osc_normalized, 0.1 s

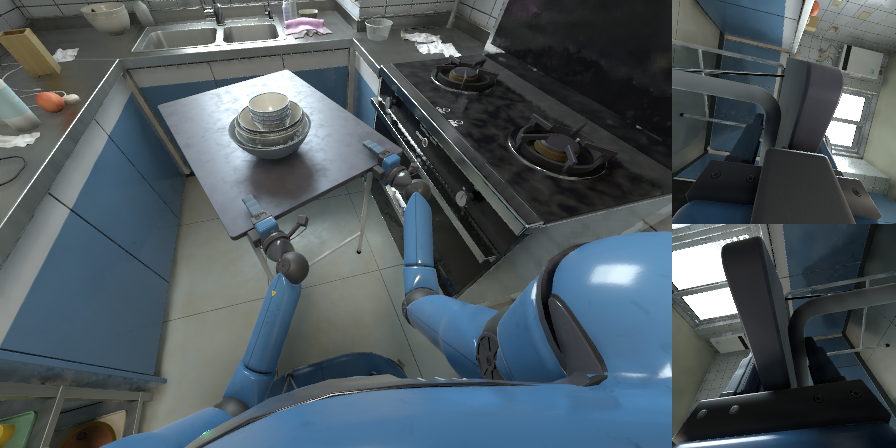R 730 -295 310, 94 35 0, 0 -1 -100, 57. L 585 90 306, 94 35 0, 0 1 100, 56. Base. Head -15 53. Camera 103 -20 817, 58 -15 -80, -26 -97 0

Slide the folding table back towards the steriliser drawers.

[0.000, 0.000, 0.000, 0.000, 0.000, 0.000, 0.30, 0.000, 0.000, 0.000, 0.000, 0.000, 0.000, -0.18, -0.001, -0.002, -0.002, 0.000, 0.000]
